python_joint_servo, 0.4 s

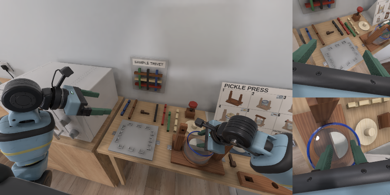R joints 68 42 -59 116 -129 81 -25, 490 -156 109, 36 22 -91, 93 -9 35, 42. L joints 40 25 15 135 63 -103 173, 448 262 287, 63 -53 -58, -64 -77 1, 110. Torso joints 463. Base. Camera 160 19 591, 75 17 -64, 22 -98 0
right.servo_j([1.191, 0.741, -1.027, 2.028, -2.253, 1.420, -0.440])
right.gripper.move(0.042)
left.servo_j([0.703, 0.439, 0.257, 2.361, 1.100, -1.791, 3.013])
left.gripper.move(0.110)
torso.move(0.463)
base.move(0.000, 0.000, 0.000)

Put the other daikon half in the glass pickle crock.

right.servo_j([1.308, 0.701, -0.982, 1.977, -2.020, 1.577, -0.496])
